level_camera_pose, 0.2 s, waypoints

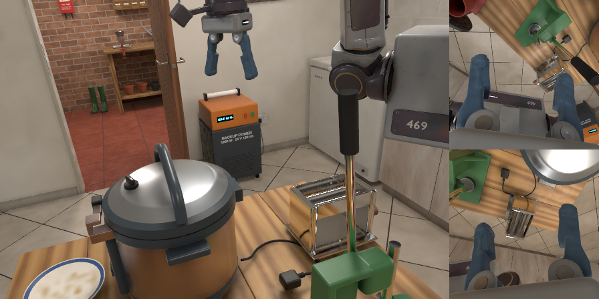R 1 115 579, 0 100 0, -78 0 63, 72. L 256 43 306, 0 100 0, -78 0 63, 72. Base. Camera 603, -3 41 91, 100 8 0
R500529395500600500422500563072 L564511326500600500422500563072 B500500500

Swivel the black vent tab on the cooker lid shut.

L564511327500600500422500563072 B499494523
